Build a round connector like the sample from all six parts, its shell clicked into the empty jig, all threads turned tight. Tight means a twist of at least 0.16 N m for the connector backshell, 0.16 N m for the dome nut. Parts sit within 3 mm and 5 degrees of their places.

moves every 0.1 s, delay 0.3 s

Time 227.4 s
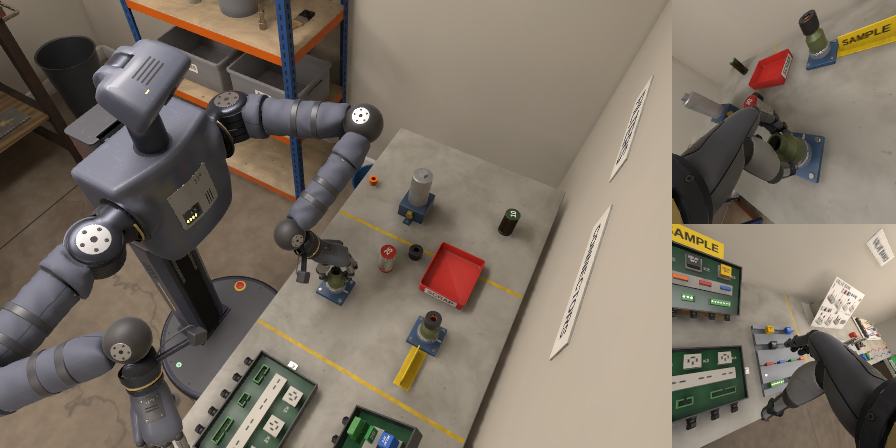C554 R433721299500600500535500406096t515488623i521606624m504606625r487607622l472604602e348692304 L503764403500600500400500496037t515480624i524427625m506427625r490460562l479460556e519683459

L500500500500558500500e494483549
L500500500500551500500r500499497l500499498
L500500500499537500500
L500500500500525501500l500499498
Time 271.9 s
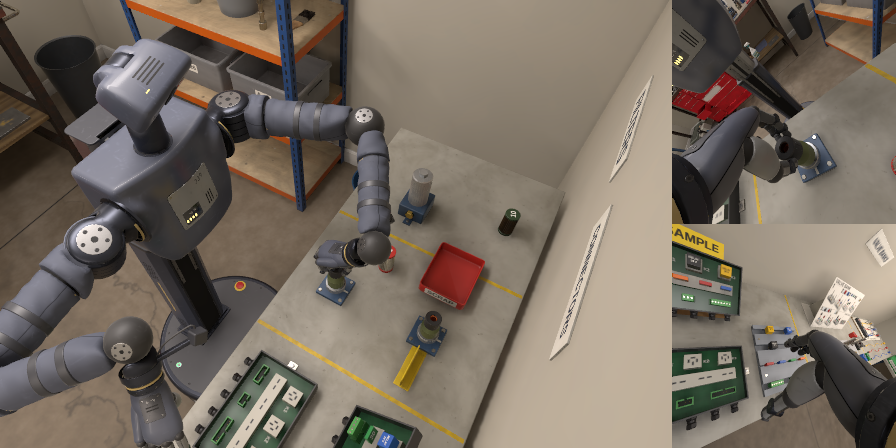C554 R433722299500600500535500406096t515488623i521606624m504606625r487607622l472604602e348692304 L503753403500600500583500445032t516478624i524431625m506431625r490457556l478458551e520688462

L500500500500455499500i500496500m500495500r500500503l500502504e504498535
L500500501500446500500t500502500m500497500r500501504l500501503e503498544
L500500501500444500500r500502507l501502506
L500499501499444500500r500501504e497494550
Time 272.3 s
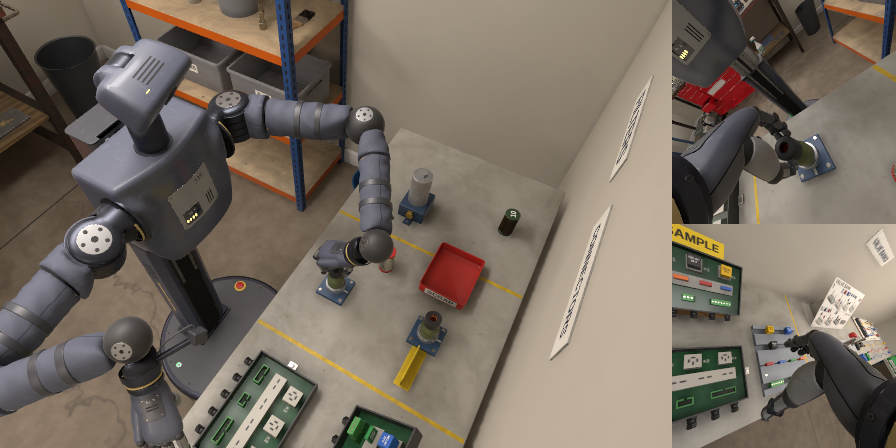C554 R433722299500600500535500406096t515488623i521606624m504606625r487607622l472604602e348692304 L503753403500600500592500460039t515481624i524427625m506427625r490457556l478458551e521688465

L500499500499444500500i499499500r500499504l500500503
L500500500499447500500r500500502l500500502e492486540
L499500500499450500500r500500502l500500502
L499499500499458500500e491474520
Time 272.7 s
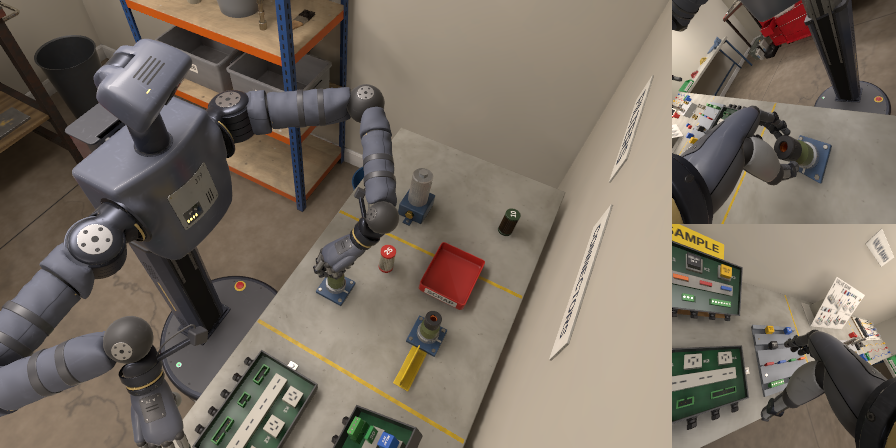C554 R434721299500600500535500406096t515488623i521606624m504606625r487607622l472604602e348692304 L503753403501600501593499538043t515483624i524425625m507424626r490459562l479461557e521687484

L499499500499469500500r500501501e492470507
L500499499500475500500r500501501
L500499499500477500500
L500500500500477500500r500500501
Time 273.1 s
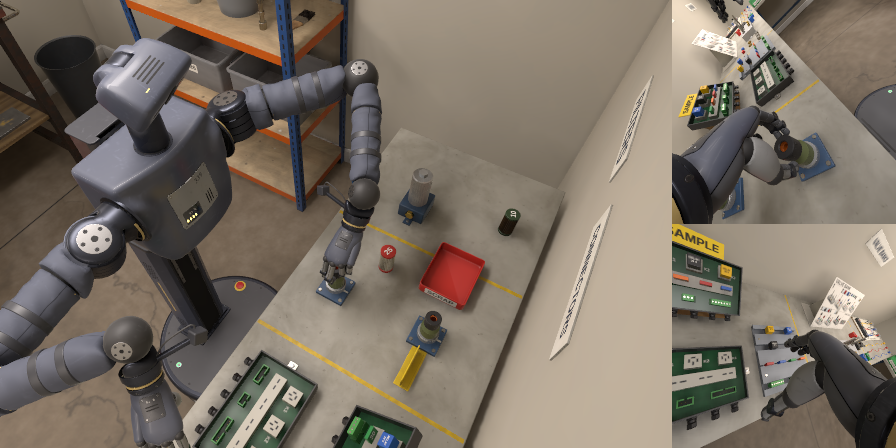C554 R433721299500600500535500406096t515488623i521606624m504606625r487607622l472604602e348692304 L503753403500600500544499590044t515483624i523424625m507424626r490459565l478461559e518679498

L499500501500477500500e497490498
L499500501500476501500e502513507
L500500500500475500500e506528511
L502500500500474500500e507531509
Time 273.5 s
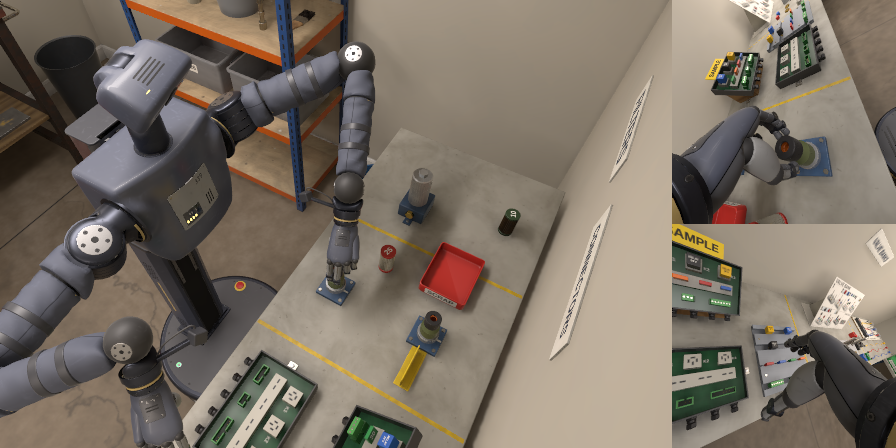C554 R433721299500600500535500406096t515488623i521606624m504606625r487607622l472604602e348692304 L503753403501600500511500599044t515483624i523424625m507424626r490460565l478461559e515666496

L502500500500470500500e507532501
L500500500500460500500
L500500499500452499500
L500499498500447499500e510506451
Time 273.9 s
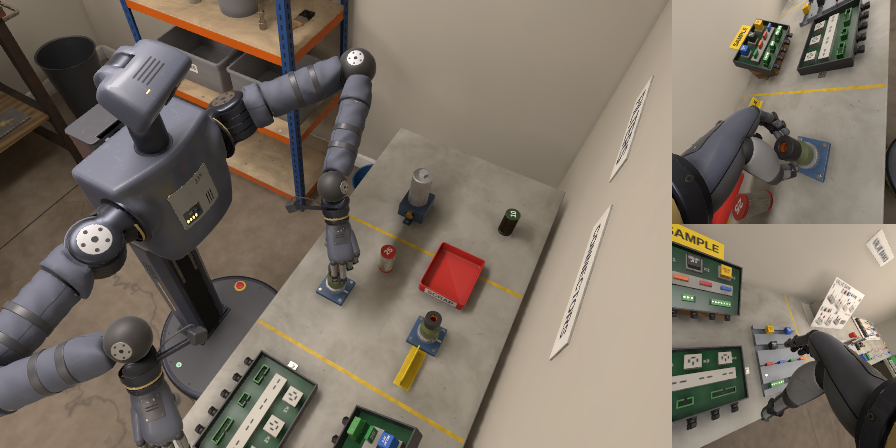C554 R434721299500600500535500406096t515488623i521606624m504606625r487607622l472604602e348692304 L503753403500600501475499597044t515483624i523424625m507424626r490459566l478461559e516675499

L500500499500445500500
L499500500500444500500e503505439
L499500500501444500500e500505442
L499500500502445500500e493491442
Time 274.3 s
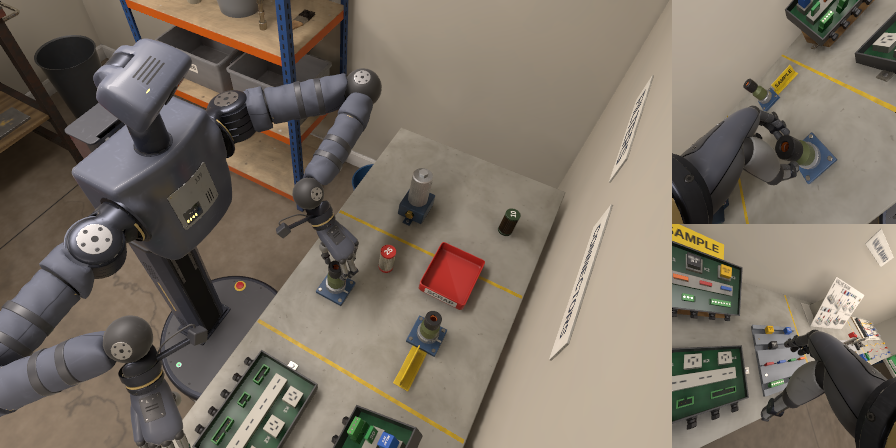C554 R433721299500600500535500406096t515488623i521606624m504606625r487607622l472604602e348692304 L503753403500600500421500561044t515483624i523424625m507424626r490459566l478461559e520682488

L499501500502449500500e489476450
L499500500501463499500e488474464
L500499500501478500500t500495500i500504500m500505500e492480482
L500499501500489501500
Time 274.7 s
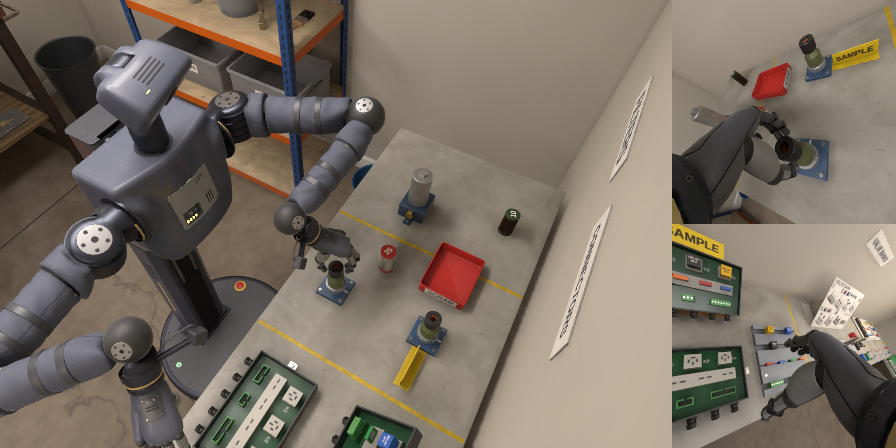C554 R434721299500600500535500406096t515488623i521606624m504606625r487607622l472604602e348692304 L503753403499600499401499484044t515483624i523424625m507424626r490459566l478461559e520683464

Li500504500m500505500
L500500501500499500500t500496500i500504500m500506500
L500500500t500501500i500504500
Li500504500m500501499
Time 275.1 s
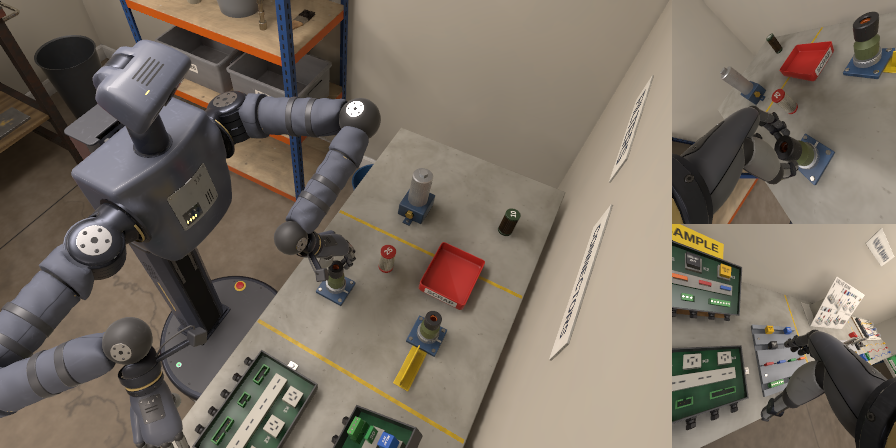C554 R433722299500600500535500406096t515488623i521606624m504606625r487607622l472604602e348692304 L503753403500600500415500448038t515480624i523427625m506427626r490459566l478461559e517675454

Lt500495500i500501500m500503499
L500500500500507500500t501486498i500505499m500507498r500500498l501500498
L500500500500528500500t501481496i499508498m499510497r500500497
L500500500500548500500l501500497e503488528
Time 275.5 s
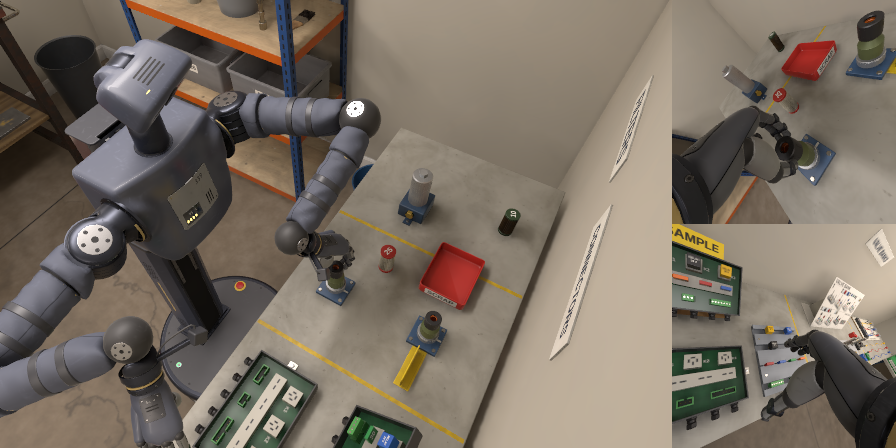C554 R433721299500600500535500406096t515488623i521606624m504606625r487607622l472604602e348692304 L503753403500600500415500447035t515480624i523430625m507430626r490459566l478461559e517675454

L500500500500557500500t501481495i499510498m500512496r500500497
L500500500500558500500t501481495m500512496r500500497l500500498e504490551
L500500500500558500500t501480495i499511498l500500498
L500500500500558500500t501478494m500512496r500500497l500499498e497495559
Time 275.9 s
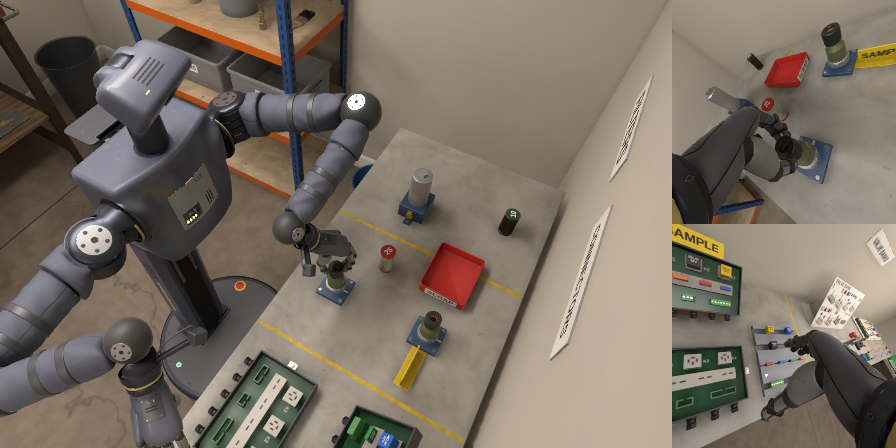C554 R433721299500600500535500406096t515488623i521606624m504606625r487607622l472604602e348692304 L503753403500600500402500482031t515477624i523430625m506431626r490460563l479461557e517673460

L500501501500557500500i499510497l501499498
L500500501499553500500r500499497l500499498e491493543
L500500500499541501500l500499498
L500501500500529501500
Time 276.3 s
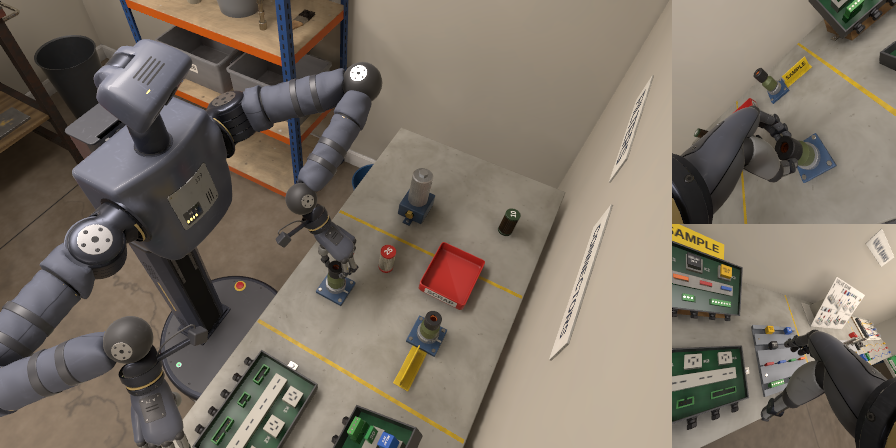C554 R434721299500600500535500406096t515488623i521606624m504606625r487607622l472604602e348692304 L503753403500600501422499563031t515477624i524431625m506432625r490460560l479460554e518670483

L500501500500524501500t501479494r499499498l500499498
L499500500500523500500e491473488
L499500501500522500500e488465478
L500500501500519500500e492477483
